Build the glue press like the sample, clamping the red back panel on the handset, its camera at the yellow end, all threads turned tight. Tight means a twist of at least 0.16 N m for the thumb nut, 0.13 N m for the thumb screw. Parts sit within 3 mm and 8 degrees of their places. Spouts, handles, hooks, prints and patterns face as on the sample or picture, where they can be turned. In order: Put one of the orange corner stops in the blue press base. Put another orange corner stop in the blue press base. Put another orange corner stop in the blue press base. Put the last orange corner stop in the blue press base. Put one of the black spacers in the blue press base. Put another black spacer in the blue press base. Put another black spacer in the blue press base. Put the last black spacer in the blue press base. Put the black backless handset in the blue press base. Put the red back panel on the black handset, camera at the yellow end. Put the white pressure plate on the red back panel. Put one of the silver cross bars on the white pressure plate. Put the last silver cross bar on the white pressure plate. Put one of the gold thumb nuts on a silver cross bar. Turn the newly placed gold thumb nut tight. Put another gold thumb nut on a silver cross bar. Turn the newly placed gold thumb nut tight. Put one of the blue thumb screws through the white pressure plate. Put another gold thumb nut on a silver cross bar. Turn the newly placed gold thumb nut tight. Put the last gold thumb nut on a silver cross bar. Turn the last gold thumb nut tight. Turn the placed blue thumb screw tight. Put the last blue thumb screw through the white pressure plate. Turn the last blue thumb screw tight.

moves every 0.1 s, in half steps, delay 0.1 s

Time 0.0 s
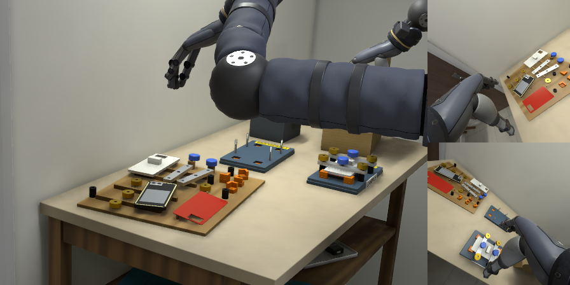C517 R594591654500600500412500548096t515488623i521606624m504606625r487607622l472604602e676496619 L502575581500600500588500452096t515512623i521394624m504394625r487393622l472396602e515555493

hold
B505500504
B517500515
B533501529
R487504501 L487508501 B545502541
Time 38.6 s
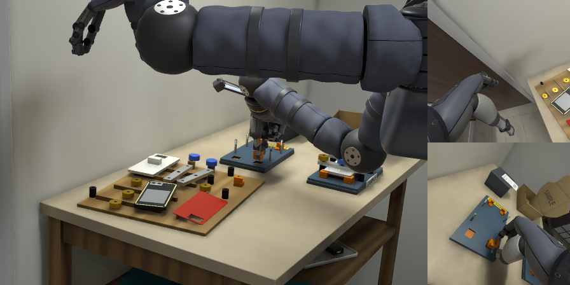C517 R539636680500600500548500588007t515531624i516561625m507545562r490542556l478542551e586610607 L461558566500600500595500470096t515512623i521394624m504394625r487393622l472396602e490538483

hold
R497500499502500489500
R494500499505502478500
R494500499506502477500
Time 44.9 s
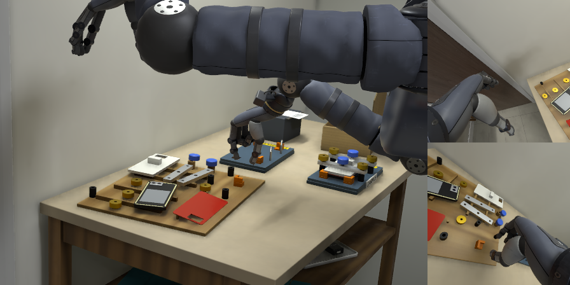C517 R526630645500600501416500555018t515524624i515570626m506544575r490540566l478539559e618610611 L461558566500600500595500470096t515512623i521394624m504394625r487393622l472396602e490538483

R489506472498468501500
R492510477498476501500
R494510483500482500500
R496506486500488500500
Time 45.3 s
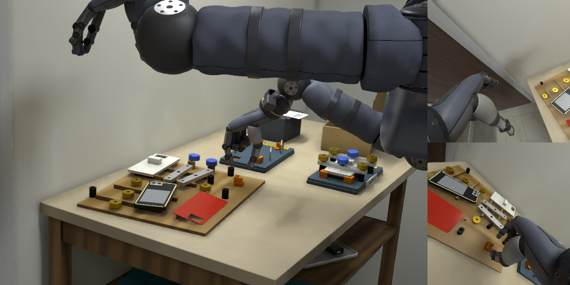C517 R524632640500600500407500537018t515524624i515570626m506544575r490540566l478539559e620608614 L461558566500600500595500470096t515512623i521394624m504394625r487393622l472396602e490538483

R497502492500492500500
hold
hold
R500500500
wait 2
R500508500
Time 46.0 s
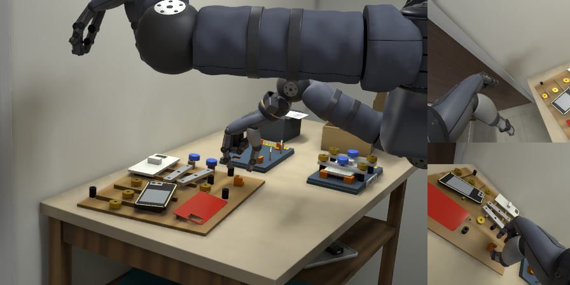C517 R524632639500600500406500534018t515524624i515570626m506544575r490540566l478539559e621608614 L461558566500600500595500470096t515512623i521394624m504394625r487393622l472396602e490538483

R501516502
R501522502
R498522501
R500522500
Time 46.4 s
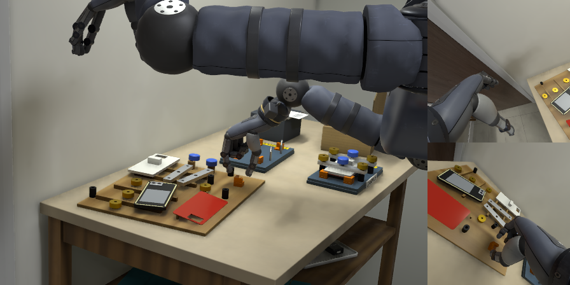C517 R524636639500600500406500534018t515524624i515570626m506544575r490540566l478539559e621609613 L461558566500600500595500470096t515512623i521394624m504394625r487393622l472396602e490538483

R500520500500498500500
R500514500
R500510500
hold
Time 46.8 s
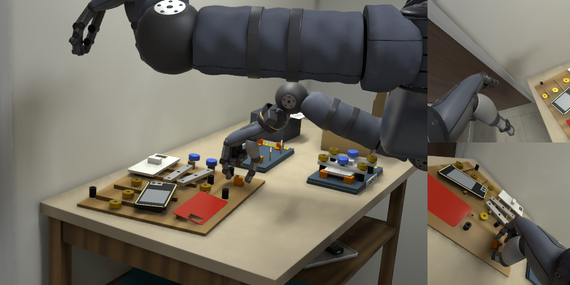C517 R524640640500600500406500533018t515524624i515570626m506544575r490540566l478539559e622609613 L461558566500600500595500470096t515512623i521394624m504394625r487393622l472396602e490538483

hold
hold
Rt500505500i500494500
hold
Rt499505500i500493500
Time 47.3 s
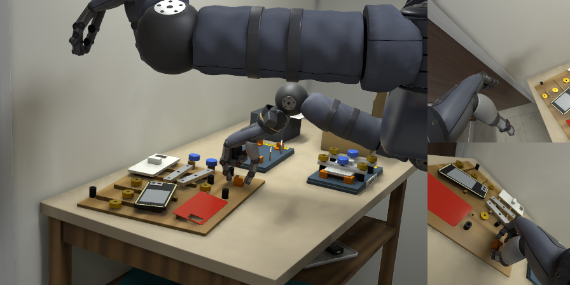C517 R524640639500600500406500533012t515527624i515566626m506544575r490540566l478539559e622609612 L461558566500600500595500470096t515512623i521394624m504394625r487393622l472396602e490538483

Rt500504500i501493500
Rt500504500i501493500
Rt500500499i500497499
Rt501505499i501494498m500500499r500500499
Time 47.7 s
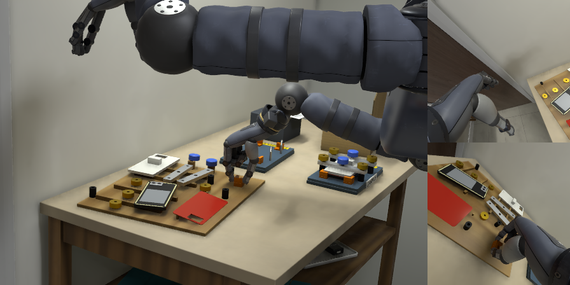C517 R524640639500600500406500533008t515529625i515561626m506544575r490540566l478539559e622609612 L461558566500600500595500470096t515512623i521394624m504394625r487393622l472396602e490538483

Rt501510497i501490496m500500497r500500497l501500498
Rt501513496i502489496
Rm500500497r500500497l501500497
Rt501512497i502489497m500500497r500500497
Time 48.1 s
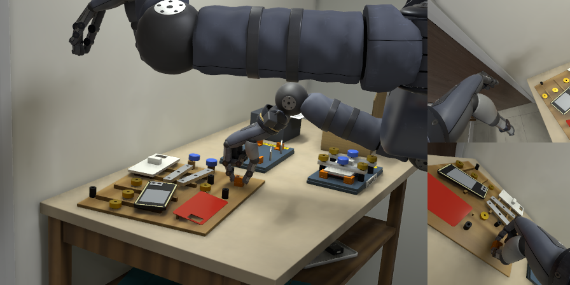C517 R524640639500600500406500533007t515530624i516560625m507544572r490540563l479539557e622609612 L461558566500600500595500470096t515512623i521394624m504394625r487393622l472396602e490538483

Rm500500497l500500498
Rm500500497r500500497l500500498
hold
Rm500500497r500500497l500501498
R499486503
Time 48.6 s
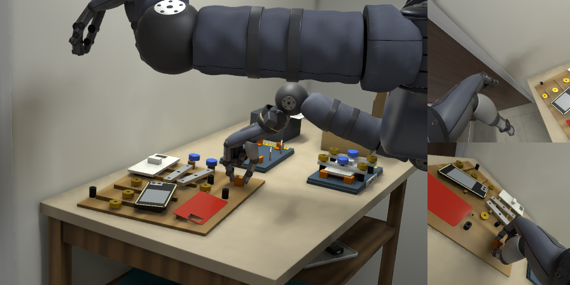C517 R524640639500600500406500533007t515531624i516561626m507544568r491540560l479539554e622609612 L461558566500600500595500470096t515512623i521394624m504394625r487393622l472396602e490538483

R501462509m500500497r499501498l500501498
R499456532501504497500
R497470564503506493500m500500497r500501499l500501498
R496486589505508490500
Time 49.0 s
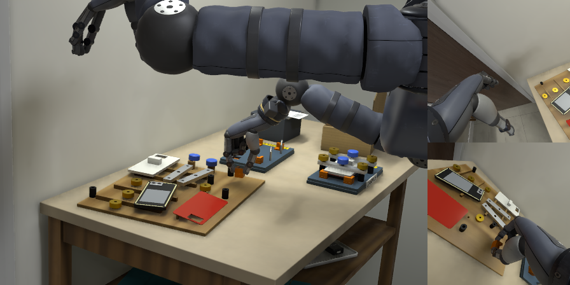C517 R524633644502600501406501535007t515531624i516561626m507544565r490541557l478541552e619606618 L461558566500600500595500470096t515512623i521394624m504394625r487393622l472396602e490538483

R494494597505508490500m500501498r500501499l500501499
R495498599505508490500
R497500598505508490500
R496504593505508490500t502511497r500501499
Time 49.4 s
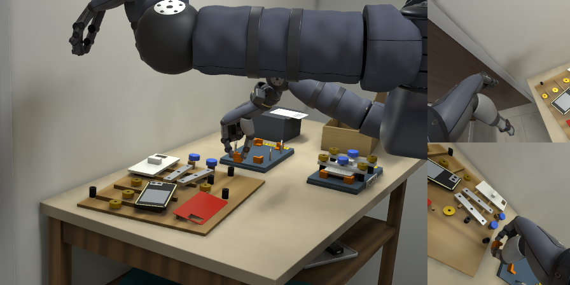C517 R523632666510599504409508541007t515531624i516561626m507545562r490542556l478542551e611601628 L461559567500600500595500470096t515512623i521394624m504394625r487393622l472396602e490538483

R495506587505508490500
R497512572503506491500
R497516547
R500514526503502498500
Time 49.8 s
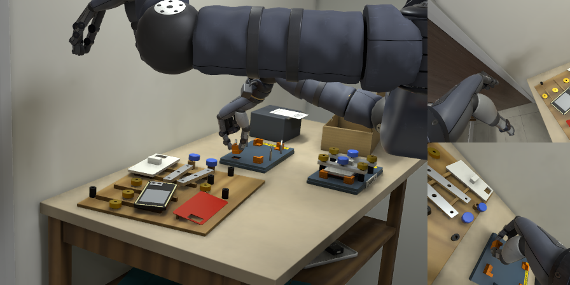C517 R522634683518598505412514545007t516531624i516560626m507545562r490543556l478542551e604596634 L460559567500600500595500470096t515512623i521394624m504394625r487393622l472396602e490538483

R500510514503502498500
R500506507
hold
hold
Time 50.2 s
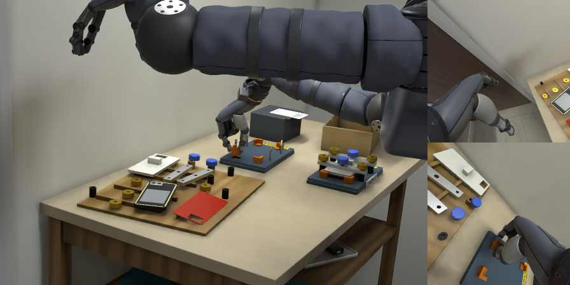C517 R522636686519598506412514546007t516531624i516560626m507545562r490543556l478542551e603596634 L461558566500600500595500470096t515512623i521394624m504394625r487393622l472396602e490538483

R500500500
hold
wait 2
R500502500504500499500
R499504498507500500500
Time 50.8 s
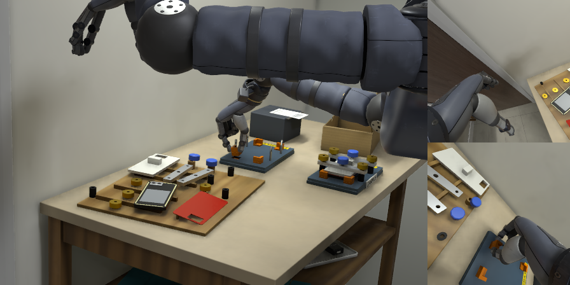C517 R522637686519598507412513546007t516531624i516560626m507545562r490543556l478542551e603596634 L461558566500600500595500470096t515512623i521394624m504394625r487393622l472396602e490538483

R499508498
R500508500
R500506500502500499500
R497502499501500502500
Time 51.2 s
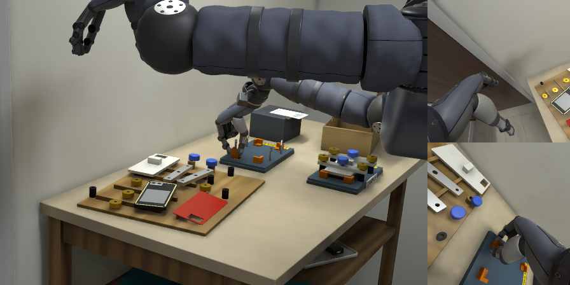C517 R522638686519598510412512547007t516531624i516560626m507545562r490543556l478542551e604597633 L461558566500600500595500470096t515512623i521394624m504394625r487393622l472396602e490538483

R499502498499500506500
R503502498497500509500
R506504501494500516500
R507506503494500520500
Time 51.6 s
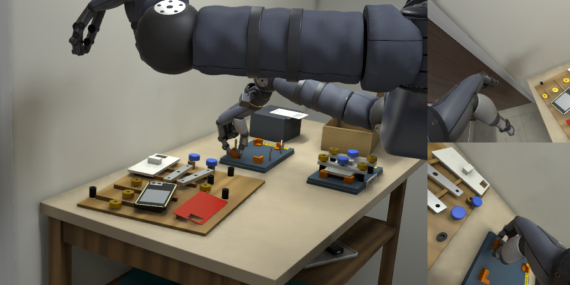C517 R522639686512599507412507546007t516530624i516560626m507545562r490543556l478542551e606598632 L461558566500600500595500470096t515512623i521394624m504394625r487393622l472396602e490538483

R508506502493500519500
R506504501494500516500
R504502502
R503502501499500503500
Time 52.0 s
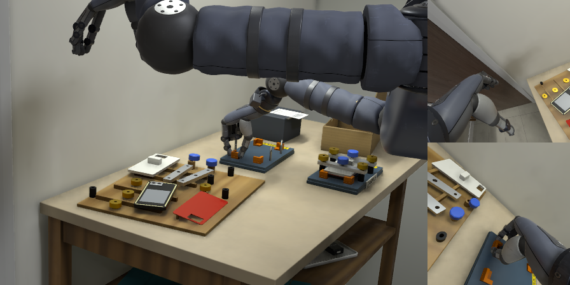C517 R523640686501600503411499546007t516530624i516560626m507545562r490543556l478542551e610599630 L461558566500600500595500470096t515512623i521394624m504394625r487393622l472396602e490538483

R500500500
hold
Rt501509498i501491497
Rt500503499i500497499
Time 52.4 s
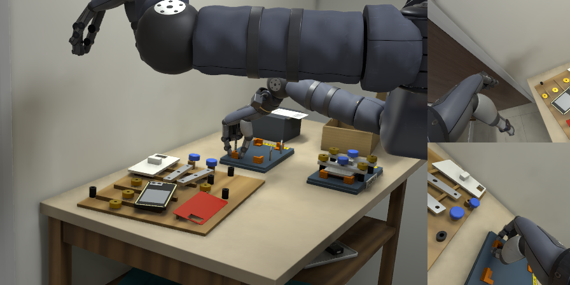C517 R523640686500600503411499546007t516530624i516560626m507545562r490543556l478542551e610599630 L461558566500600500595500470096t515512623i521394624m504394625r487393622l472396602e490538483

Rt500499500i500501500
Rt500498500i500502500
Rt500497500i500503500
Rt500496500i500504500
Rt500494500i500508500m500499505r500500503l500498504
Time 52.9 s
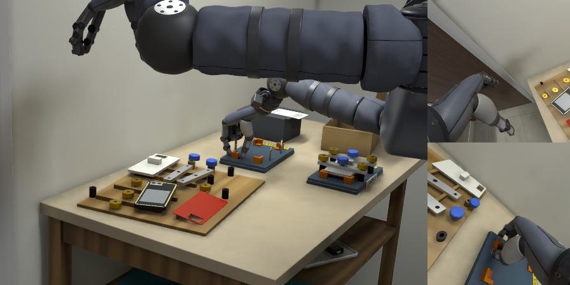C517 R523640686500600503411499546013t515527624i516564626m507545562r490543556l478542551e610599630 L461558566500600500595500470096t515512623i521394624m504394625r487393622l472396602e490538483

Rt500497500i500506500m500499506r500499504l500499503
Rm500500506r500498507l501498506
Rm499500506r500499504l501500503
R500494500500502500500m499500505r500500504l500500503
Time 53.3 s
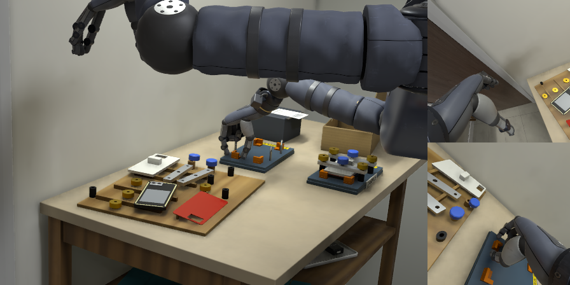C517 R523640686500600503411499546019t515524624i516570626m506544570r490541562l479540556e610599630 L461558566500600500595500470096t515512623i521394624m504394625r487393622l472396602e490538483

R500476493500506500500m500500502r500500502l500500502
R499456484500512500500i499499499m500500502r500500502
R496456462498520501500r500500502
R494466439497526499500l500500501
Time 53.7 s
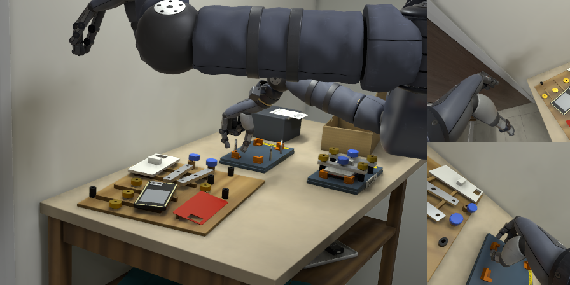C517 R523633682500600503416498554018t515524624i515570625m506544573r490541565l478540558e611600629 L461558567500600500595500470096t515512623i521394624m504394625r487393622l472396602e490538483

R493480428497530499500m500500501r500499501
R491492424497532499500
R491500427498530501500l501499501e480534444
R491504432498528501500
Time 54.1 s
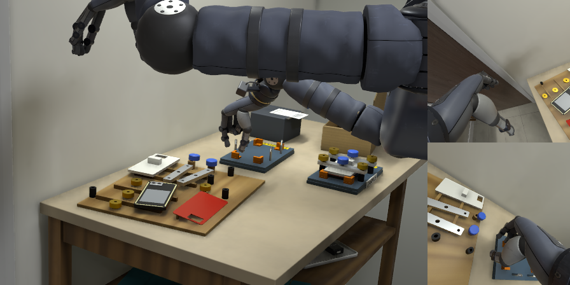C517 R521630667500600501431499572018t515524624i515570625m506544574r490540566l478539559e608607619 L461558566500600500595500470096t515512623i521394624m504394625r487393622l472396602e490538483

R494510447497522499500
R497514466497514499500
R499512479
R500508488500504500500
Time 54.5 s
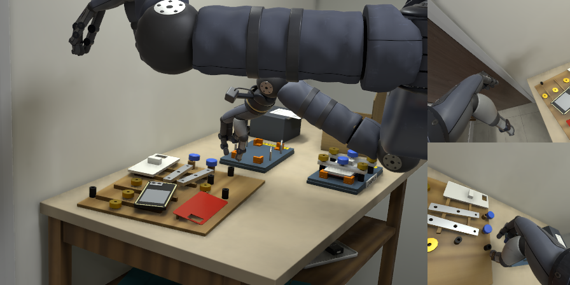C517 R520632658500600500440500580018t515524624i515570625m506544574r490540566l479539560e606611612 L461558566500600500595500470096t515512623i521394624m504394625r487393622l472396602e490538483

hold
hold
R499500498
hold
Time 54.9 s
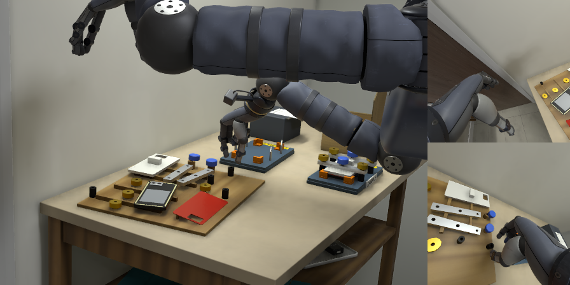C517 R520633657500600500441500581018t515524624i515570625m506544574r490540566l479539560e606611611 L461558566500600500595500470096t515512623i521394624m504394625r487393622l472396602e490538483

hold
hold
R500508500t500502500
R501516502t500506499i501496499m500500499r500500499l500500499
R500522500t500501500i500500501m500500501r499500500l500501500
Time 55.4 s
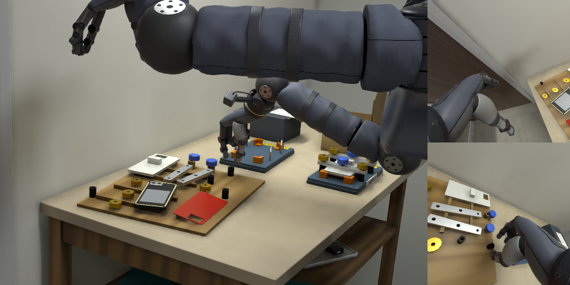C517 R520635657500600500441500580016t515526624i515569625m506544574r490540566l479539560e606611610 L461558566500600500595500470096t515512623i521394624m504394625r487393622l472396602e490538483

R500522500t500504499i500496500m500500499r500500499l500500499
R500520500t500499501i500500501m500500501r500500501l500500501
R500518500t500502500i500497499l500499500
R500514500t500506499i501494499m500500499r500501499l500500499
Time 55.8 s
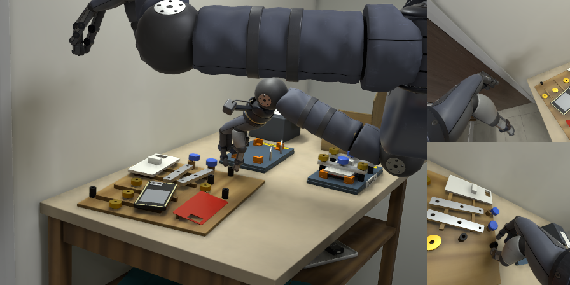C517 R520639657500600500441500581013t515527624i516567625m506544574r490540566l479539560e607612609 L461558566500600500595500470096t515512623i521394624m504394625r487393622l472396602e490538483

R500510500t500499500i499500500m500500501r500501500l501500500
Rl500501500
Rm500500501r500500501l500500501
Ri500501500
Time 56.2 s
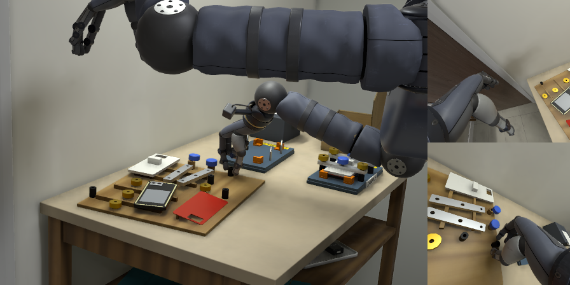C517 R520640657500600500441500580014t515527624i515567625m506544575r490541566l479539560e607612609 L461558566500600500595500470096t515512623i521394624m504394625r487393622l472396602e490538483

hold
Rt500504500i500496500
Rt500505500
Ri500496500
Rt500504500i501495500
Rt500504500i501495500
